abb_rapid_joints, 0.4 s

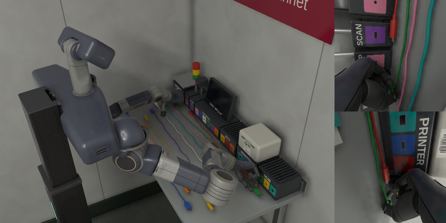R joints 43 69 -112 87 11 -81 52, 554 -310 12, 4 -71 -71, 100 4 2, 5, tips 14 32 124, 15 61 125, 6 43 74, -10 40 66, -21 39 60. L joints 51 39 -59 72 8 -42 -28, 644 398 12, 33 62 -71, -89 45 -2, 5, tips 14 -33 124, 15 -61 125, 6 -44 74, -10 -40 66, -21 -39 59. Torso joints 570. Base. Camera -230 -988 1091, 41 71 -57, 85 -53 -5
T_ROB_R: MoveAbsJ [42.6,69.2,-112.1,87.4,11.1,-80.9,52.0], vmax, fine, tool0;
T_ROB_R: g_MoveTo 4.7;
T_ROB_R: Set_thumb [14.2,32.4,124.0];
T_ROB_R: Set_index [15.4,61.1,125.2];
T_ROB_R: Set_middle [6.4,43.3,73.7];
T_ROB_R: Set_ring [-9.9,40.3,65.9];
T_ROB_R: Set_little [-21.5,39.1,59.7];
T_ROB_L: MoveAbsJ [51.0,39.0,-59.0,72.0,7.9,-41.7,-27.8], vmax, fine, tool0;
T_ROB_L: g_MoveTo 4.8;
T_ROB_L: Set_thumb [14.1,-32.7,124.1];
T_ROB_L: Set_index [15.4,-61.2,125.3];
T_ROB_L: Set_middle [6.3,-43.8,74.4];
T_ROB_L: Set_ring [-9.9,-40.2,65.9];
T_ROB_L: Set_little [-21.4,-38.8,59.2];
Set_torso [570.3];
Set_base [0.0,0.0,0.0];

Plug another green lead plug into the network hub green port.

T_ROB_R: MoveAbsJ [42.6,69.2,-112.0,87.1,11.3,-80.7,51.8], vmax, fine, tool0;
T_ROB_R: g_MoveTo 0.0;
T_ROB_R: Set_thumb [15.3,38.1,124.1];
T_ROB_R: Set_index [16.6,56.0,125.4];
T_ROB_R: Set_middle [6.6,43.6,74.8];
T_ROB_R: Set_ring [-10.0,40.6,66.0];
T_ROB_R: Set_little [-21.2,38.9,60.2];
T_ROB_L: MoveAbsJ [50.8,39.1,-59.0,71.7,8.0,-41.7,-27.7], vmax, fine, tool0;
T_ROB_L: g_MoveTo 0.0;
T_ROB_L: Set_thumb [15.3,-38.6,124.2];
T_ROB_L: Set_index [16.5,-55.1,125.6];
T_ROB_L: Set_middle [6.3,-43.7,74.4];
T_ROB_L: Set_ring [-9.9,-40.2,66.4];
T_ROB_L: Set_little [-21.1,-39.0,58.8];
